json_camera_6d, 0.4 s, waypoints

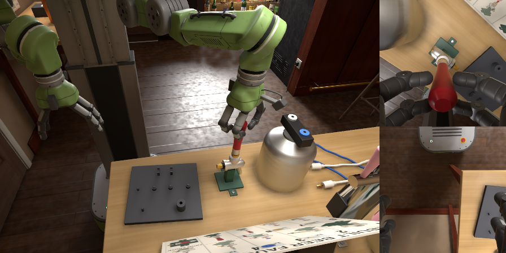R -332 3 663, 0 74 67, 98 -13 15, 126, tips 18 -74 147, 18 74 147, -18 74 147, -18 -74 147. L 132 8 615, -1 74 67, -69 48 -54, 21, tips 19 18 131, 18 -19 131, -18 -19 131, -18 19 131. Base. Camera 644, 0 -74 -67
{"right": {"position": [-0.332, 0.003, 0.663], "rotation": [-0.196, -0.659, 0.727, 0.981, -0.128, 0.148], "gripper": 0.126, "thumb": [0.018, -0.074, 0.147], "index": [0.018, 0.074, 0.147], "middle": [-0.018, 0.074, 0.147], "ring": [-0.018, -0.074, 0.147]}, "left": {"position": [0.132, 0.008, 0.615], "rotation": [0.728, 0.464, -0.504, -0.685, 0.484, -0.544], "gripper": 0.021, "thumb": [0.019, 0.018, 0.131], "index": [0.018, -0.019, 0.131], "middle": [-0.018, -0.019, 0.131], "ring": [-0.018, 0.019, 0.131]}, "base": [0.000, 0.000, 0.000]}

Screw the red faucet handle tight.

{"right": {"position": [-0.332, 0.003, 0.663], "rotation": [-0.196, -0.659, 0.726, 0.981, -0.128, 0.148], "gripper": 0.126, "thumb": [0.018, -0.074, 0.147], "index": [0.018, 0.074, 0.147], "middle": [-0.018, 0.074, 0.147], "ring": [-0.018, -0.074, 0.147]}, "left": {"position": [0.131, 0.008, 0.615], "rotation": [0.728, 0.465, -0.505, -0.686, 0.483, -0.544], "gripper": 0.007, "thumb": [0.019, 0.012, 0.131], "index": [0.018, -0.010, 0.131], "middle": [-0.018, -0.010, 0.131], "ring": [-0.018, 0.010, 0.131]}, "base": [0.000, 0.000, 0.000]}
